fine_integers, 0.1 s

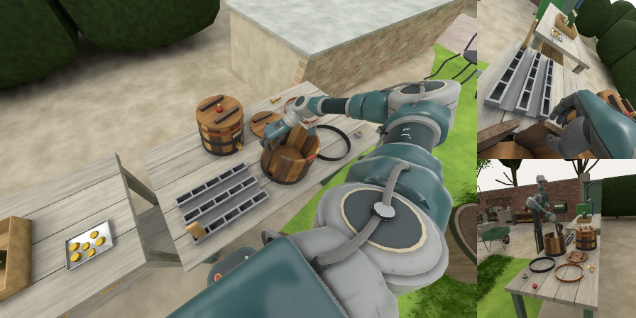R 428 -405 211, 1 3 -100, 30 95 3, 24, tips 14 26 124, 23 65 126, 6 66 126, -10 41 57, -22 40 52. Base. Head -31 58. Camera 112 -43 835, 45 -27 -85, -52 -85 0
42768,-40510,21122,4729,31027,434,2412,1418,2631,12424,2348,6506,12577,584,6579,12567,-951,4110,5734,-2185,4039,5215,0,0,0,-5479,10084

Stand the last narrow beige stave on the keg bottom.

41704,-37743,23938,3241,31274,329,3231,1518,2331,12424,2344,7057,12579,583,6969,12572,-951,4010,6134,-2185,3939,5515,-2,-10,2,-5479,10084
